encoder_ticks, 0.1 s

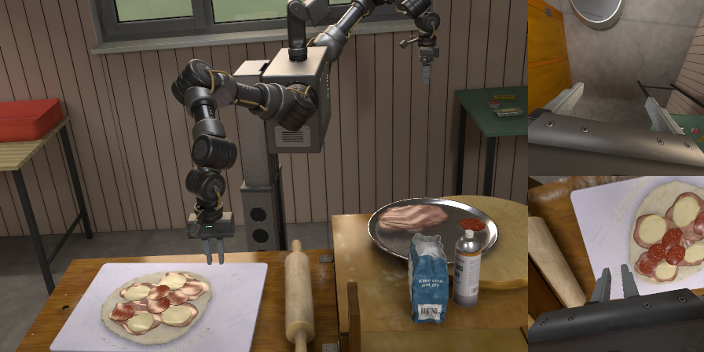R joints 49 138 -96 92 -53 27 -46, -65 -751 169, -1 -1 -100, -99 -14 1, 19. L joints 139 36 -125 110 -74 35 157, 478 297 308, 0 0 -100, 0 100 0, 110. Torso joints 768. Base. Camera 378 -1934 978, -22 88 -43, 98 20 -9
2602,3622,959,3100,1443,2361,1522,19,3628,2458,631,3304,1201,2441,3837,110,768,0,0,2048

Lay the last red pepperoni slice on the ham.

2536,3605,1099,3203,1427,2340,1571,19,3628,2458,630,3303,1201,2442,3836,110,768,0,0,2048
